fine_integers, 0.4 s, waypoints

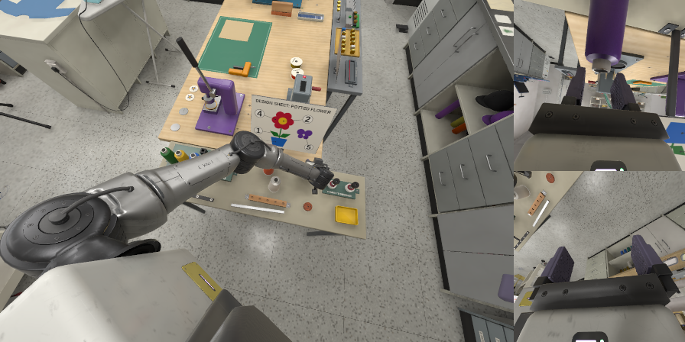R 384 -347 603, 0 0 -100, 0 -100 0, 94. L 626 35 144, 58 30 -75, -46 89 0, 43. Base. Head 39 69. Camera 203 35 894, 28 23 -93, 63 -77 0
38418,-34718,60295,31416,0,-5,9400,62565,3509,14445,-5812,23649,2166,4288,0,0,0,6847,11991

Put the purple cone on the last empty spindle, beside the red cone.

38409,-34731,60299,31415,0,-10,9400,63216,3909,13293,-5795,23654,2151,4288,5,5,-1,6845,11991
